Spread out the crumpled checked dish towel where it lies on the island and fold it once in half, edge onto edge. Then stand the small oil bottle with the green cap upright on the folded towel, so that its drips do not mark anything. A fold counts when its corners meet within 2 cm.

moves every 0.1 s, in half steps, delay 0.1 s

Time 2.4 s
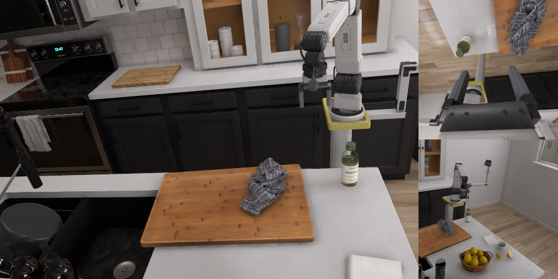C529 R562618498500600500402500517068

hold
R492506504503502499500
R478514507505502498500
R458524514511504498500
R439536520517508496500
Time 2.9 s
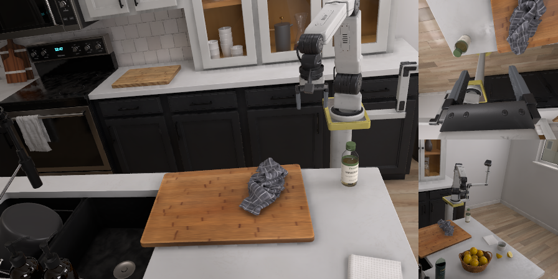C529 R557621500501600504402500519068

R423544524521510495500
R413552527524510494500
R413550527524510494500
R422546526521510495500
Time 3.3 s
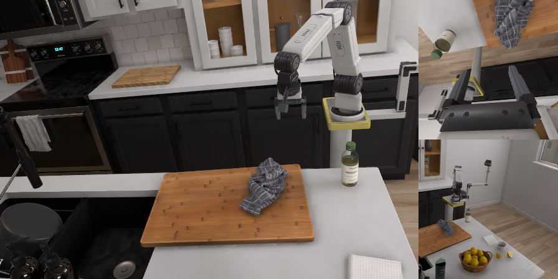C529 R542630504506598518403501526068

R439536520518508498500
R456526514511506498500
R476514506507504498500
R490504503
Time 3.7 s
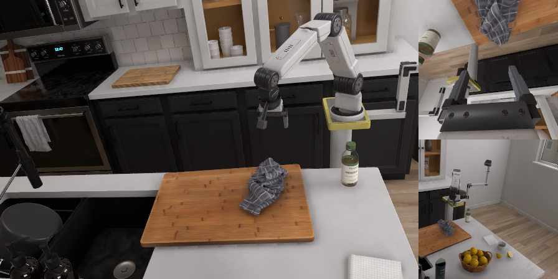C529 R530636508510595529405501531068

hold
hold
R500502500
R489510500
R476518502
